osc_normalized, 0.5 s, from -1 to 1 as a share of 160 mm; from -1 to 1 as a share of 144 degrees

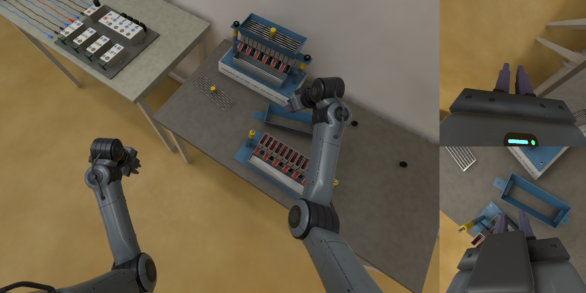R 671 -193 209, 30 17 -94, 50 -87 0, 26. L 362 372 107, 0 0 -100, 100 0 0, 17. Base. Camera 216 10 867, 36 6 -93, 16 -99 0

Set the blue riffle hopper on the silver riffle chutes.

[0.000, 0.000, 0.000, 0.000, 0.000, 0.000, 0.44, 0.000, 0.000, 0.000, 0.000, 0.000, 0.000, 0.64, 0.042, 0.059, -0.010]
